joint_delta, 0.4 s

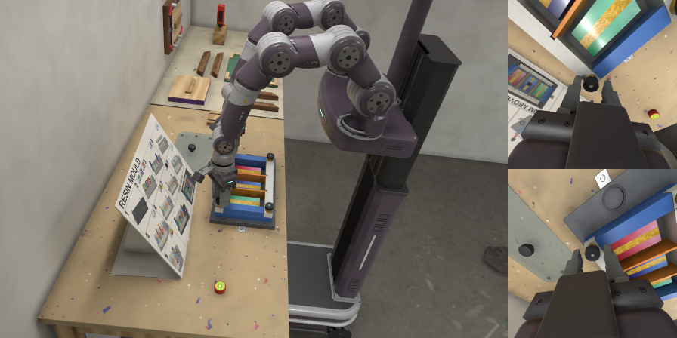R joints -26 51 32 75 -1 22 139, 439 -7 90, 0 -1 -100, -92 39 0, 40. L joints 11 44 42 78 0 17 -155, 437 261 88, 0 0 -100, -58 82 0, 39. Torso joints 868. Base. Camera 376 1143 922, -3 -78 -62, -99 -5 11

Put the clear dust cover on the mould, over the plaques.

R528478479501501541237500 L592475481506505538563500 B500500500
